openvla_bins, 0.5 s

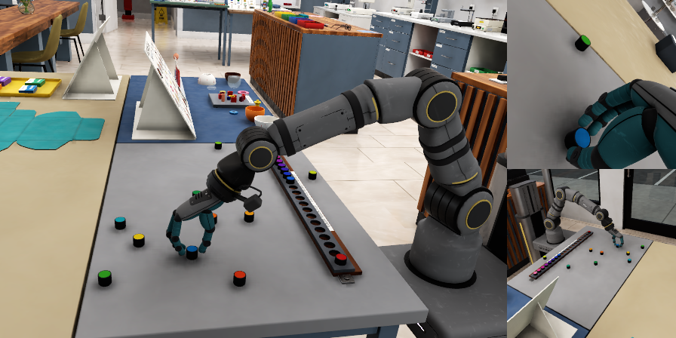R -111 141 810, -7 92 39, -99 -2 -13, 23, tips 13 21 105, 20 56 106, 6 56 105. Base. Camera 1280, 7 -92 -40

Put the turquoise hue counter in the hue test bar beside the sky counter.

128 129 128 128 128 128 5 128 132 127 128 124 127 128 125 127 128 128 128
